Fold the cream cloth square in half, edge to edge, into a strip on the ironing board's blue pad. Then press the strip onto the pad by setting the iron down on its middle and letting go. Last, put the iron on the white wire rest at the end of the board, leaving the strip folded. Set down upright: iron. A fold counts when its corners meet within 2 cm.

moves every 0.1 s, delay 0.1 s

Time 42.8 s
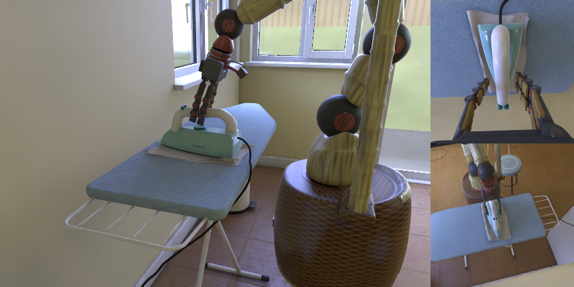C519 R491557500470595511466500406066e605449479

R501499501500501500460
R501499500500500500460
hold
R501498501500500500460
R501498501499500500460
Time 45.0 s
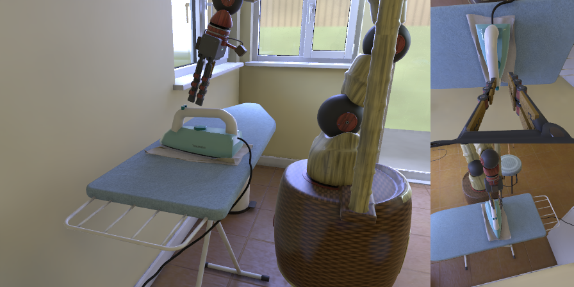C519 R488541491470595511466500406027e608448480

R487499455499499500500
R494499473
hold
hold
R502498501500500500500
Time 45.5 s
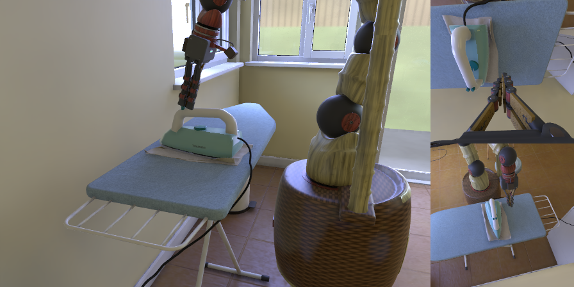C519 R482541474471595511466500406000e601447483

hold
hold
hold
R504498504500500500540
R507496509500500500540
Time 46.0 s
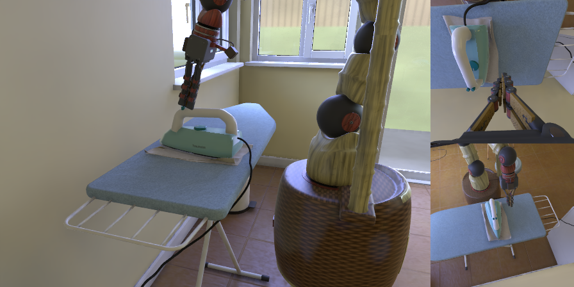C519 R482541474471595511466500406000e601447483

R512493516500501500540
R517491523499501500540
R522489531499501500540
R525488535500501500540
R523488533500501499540
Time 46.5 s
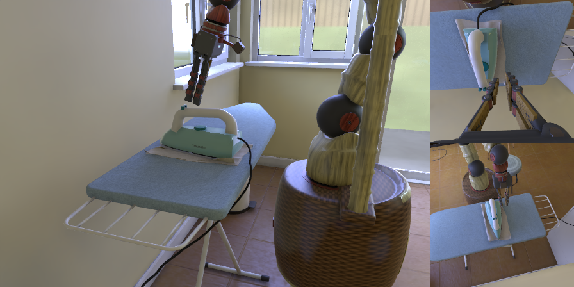C519 R488538484471595510465499406021e609448482

R519490527500501499540
R513493519501501499540
R509495512501500499532
R504497506
R502498503
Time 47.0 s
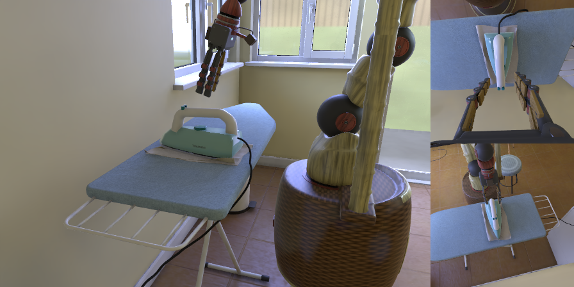C519 R497535496472595510465500406066e618449478

hold
hold
R500504501500501501486
R499511502
R496522504
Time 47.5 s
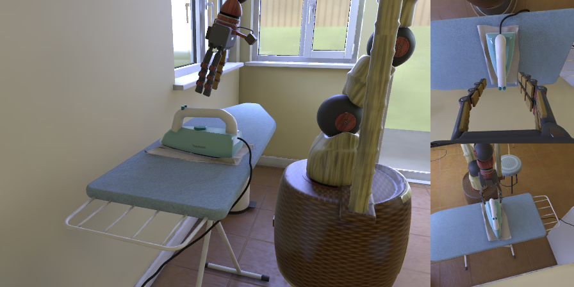C519 R497535496472595511464500407080e617449478

R494530505
R493531505
R495527504
R496522504
R497521503
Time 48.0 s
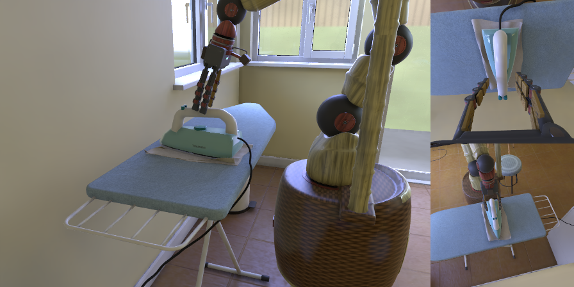C519 R493549498472595511464500407066e610449479

R496517503
R497512502
R499505502
hold
hold
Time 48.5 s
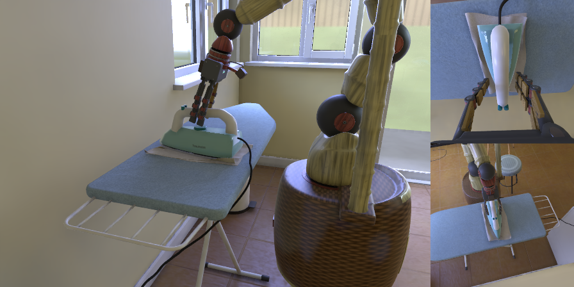C519 R491558499472595511464500407066e604449479

R501498500500500500460
R501499500500500500460
R501499501500500500460
hold
hold
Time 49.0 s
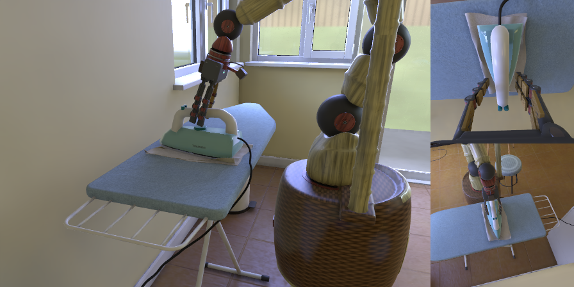C519 R491558499472595511464500407065e604449479

R501498500500500500460
R501498500500500500460
R501499500500500500460
R501499501500500500466
hold
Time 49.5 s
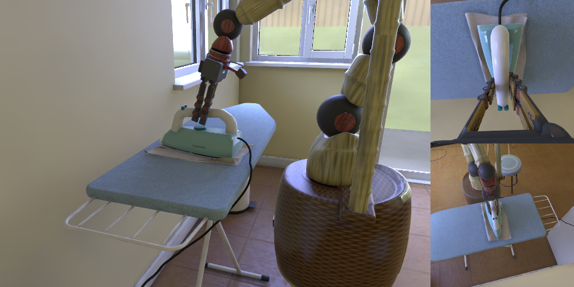C519 R491558499472595511464500407028e604448479

hold
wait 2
R502494501
R502488501
R501476500
R499464497
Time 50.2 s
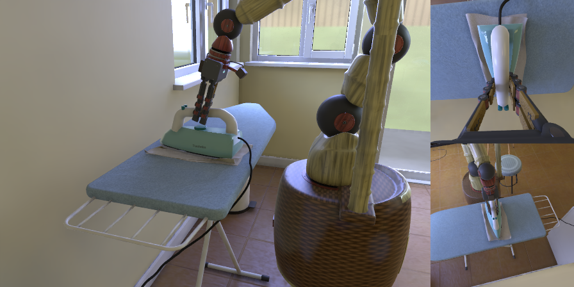C519 R491557499472596511464500407028e604449479

R497457489
R494462480
R489473468500499502500
R486485458
R485491452499498501500
